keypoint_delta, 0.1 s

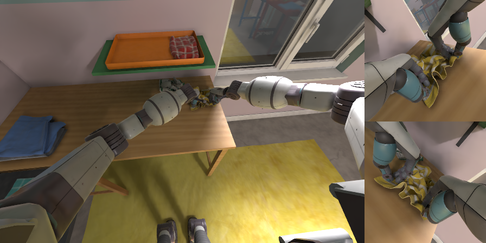R 224 728 685, -2 100 5, -40 -5 92, 0, tips 22 53 151, 30 70 154, 5 69 153. L 83 728 669, 2 100 5, -27 5 -96, 2, tips 21 -49 152, 30 -72 154, 6 -71 154. Base. Head -6 54. Camera 748, 0 81 58, 100 0 0

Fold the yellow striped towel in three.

R500501500500501499500501499t503521491i499483493m501494498 L500496498497501493503499511t500507501i500499500m500498500 B500500500 E500500
